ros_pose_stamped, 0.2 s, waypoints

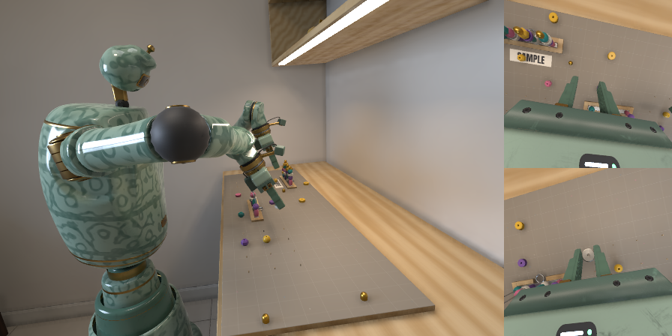R 533 -135 99, 48 3 -87, 5 -100 0, 22. L 561 127 148, 32 0 -95, -1 -100 -1, 36. Base. Camera 443 -843 391, 3 97 -25, 100 -5 -8
right_pose: {position: {x: 0.5334, y: -0.1347, z: 0.0989}, orientation: {x: -0.968, y: -0.024, z: -0.250, w: 0.007}}
right_gripper: {position: 0.0215}
left_pose: {position: {x: 0.5609, y: 0.1271, z: 0.1480}, orientation: {x: -0.987, y: 0.004, z: -0.160, w: 0.003}}
left_gripper: {position: 0.0364}
base: {forward: 0.0000, left: 0.0000, turn_left: 0.000}

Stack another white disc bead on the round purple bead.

right_pose: {position: {x: 0.5153, y: -0.1068, z: 0.1083}, orientation: {x: -0.968, y: -0.024, z: -0.248, w: 0.008}}
right_gripper: {position: 0.0166}
left_pose: {position: {x: 0.5989, y: 0.1633, z: 0.1446}, orientation: {x: -0.990, y: 0.008, z: -0.143, w: 0.001}}
